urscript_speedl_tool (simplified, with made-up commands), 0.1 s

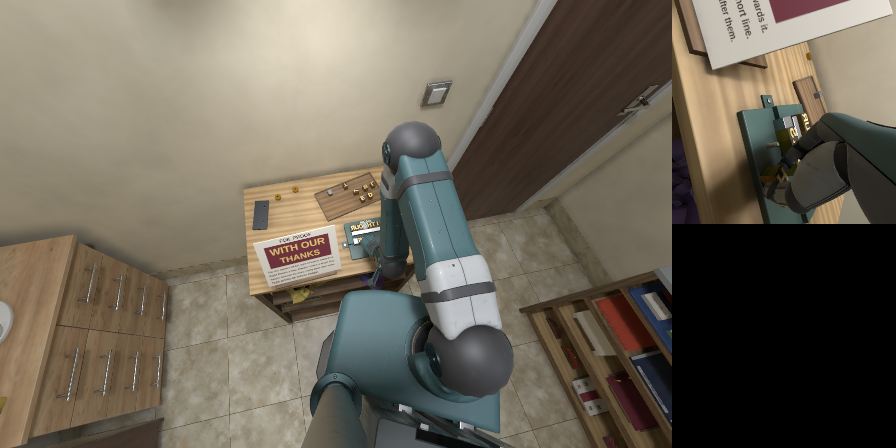R 138 920 356, 30 93 19, -60 3 80, 4, tips 16 33 124, 16 59 125, 6 45 63. Base. Head 14 63. Camera 950, 0 89 45, 100 0 0

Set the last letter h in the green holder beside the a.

speedl(in_tool([0.000, 0.002, 0.004, -0.23, -0.48, -0.45]), a=5)
rq_move(255)
set_thumb([0.000, 0.000, 0.000])
set_index([0.000, 0.000, 0.000])
set_middle([0.000, 0.000, 0.000])
set_base([0.000, 0.000, 0.00])
set_head([0.00, 0.00])
